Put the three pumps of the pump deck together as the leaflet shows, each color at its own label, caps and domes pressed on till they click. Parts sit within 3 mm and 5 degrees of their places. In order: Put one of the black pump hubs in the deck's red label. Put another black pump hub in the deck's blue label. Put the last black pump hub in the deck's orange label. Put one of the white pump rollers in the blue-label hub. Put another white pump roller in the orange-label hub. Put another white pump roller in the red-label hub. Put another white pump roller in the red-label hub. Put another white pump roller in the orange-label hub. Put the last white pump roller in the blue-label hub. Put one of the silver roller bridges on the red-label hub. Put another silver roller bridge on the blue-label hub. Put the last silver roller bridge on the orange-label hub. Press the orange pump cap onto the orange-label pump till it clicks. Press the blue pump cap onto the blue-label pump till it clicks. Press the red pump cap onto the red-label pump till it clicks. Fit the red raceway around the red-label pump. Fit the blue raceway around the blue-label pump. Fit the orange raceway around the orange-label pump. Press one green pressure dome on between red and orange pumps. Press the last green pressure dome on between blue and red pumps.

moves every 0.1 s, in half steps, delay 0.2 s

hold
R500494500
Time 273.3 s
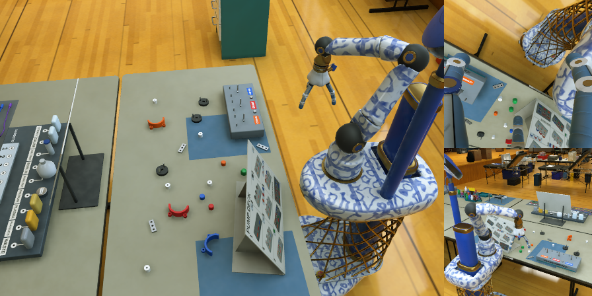C546 R593770586500600500516500401142t500418647i571541647m429541647e654687535

R500480500e500482500
R500468500e500464500
R500466500e499460502
R500476500e499472502
hold
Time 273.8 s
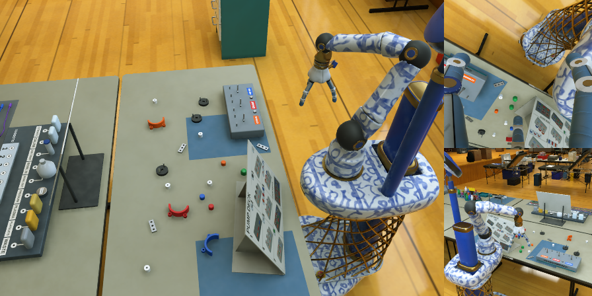C546 R593765586500600500516500401142t500418647i571541647m429541647e654682535

hold
hold
hold
hold
B502495500
B506484499
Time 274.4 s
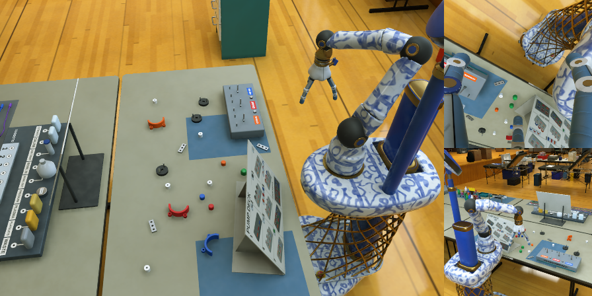C546 R593764586500600500516500401142t500418647i571541647m429541647e654680535

B512471497
B517459496
B520450495
B522445495
B523442494
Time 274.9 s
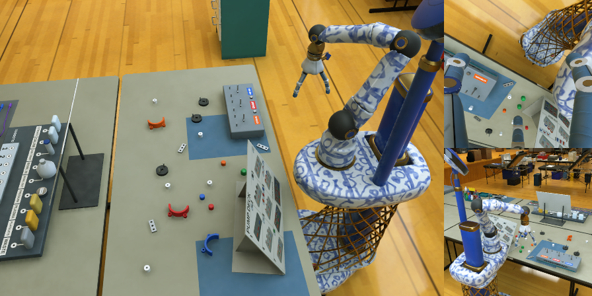C546 R585763601500600500515500401142t500418647i571541647m429541647e645680550

B523443495
B521447495
B518456496
B514467497
B509480498
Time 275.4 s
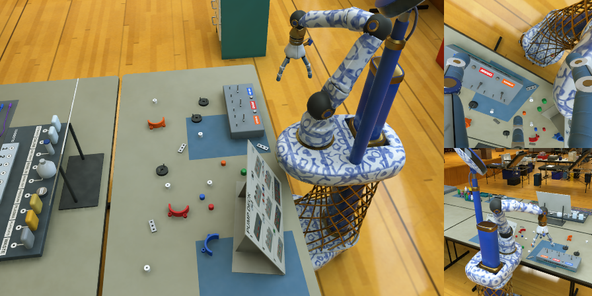C546 R572764626501600499513499401142t500418647i571541647m429541647e633680572

B505492499
B508499500
B513500500
B514500500
hold
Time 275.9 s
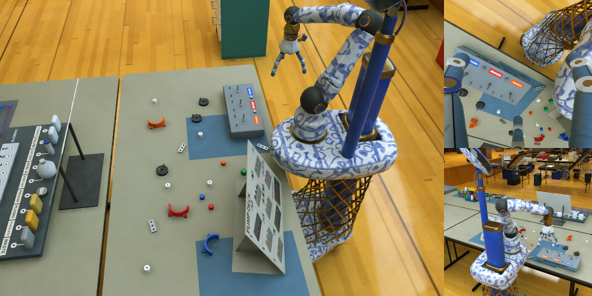C546 R567763632500600500513500401142t500418647i571541647m429541647e627680581

hold
hold
hold
hold
hold
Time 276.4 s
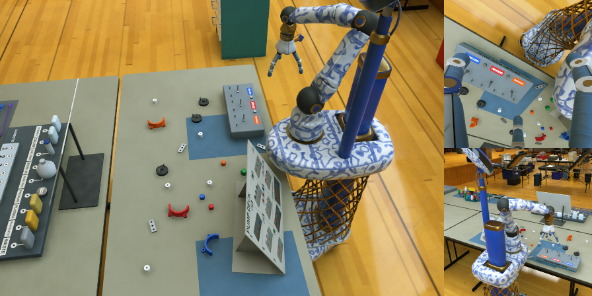C546 R564764632500600500513500401142t500418647i571541647m429541647e623680580

hold
hold
R477512499500510500500t500503500i497499500m503498500
R451526499500522500500t500509500i493496500m507496500
R418542497500538500500t500512500i490494500m510494500
